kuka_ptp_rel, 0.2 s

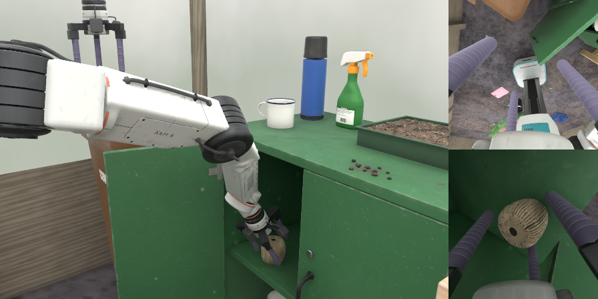R joints 72 40 54 50 58 39 106, 730 -546 522, 35 -35 -87, -92 -31 -25, 100. L joints 139 -10 30 59 16 -96 61, 671 -43 1083, 0 0 -100, 0 -100 0, 116. Torso joints 654. Camera -369 -612 1186, 94 19 -29, 20 -98 -1

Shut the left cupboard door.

R: PTP_REL {A1 5.14, A2 3.75, A3 -2.19, A4 9.58, A5 -5.69, A6 3.68, A7 4.63}
L: PTP_REL {A1 -0.04, A2 -0.01, A3 0.00, A4 -0.06, A5 0.01, A6 -0.04, A7 0.01}
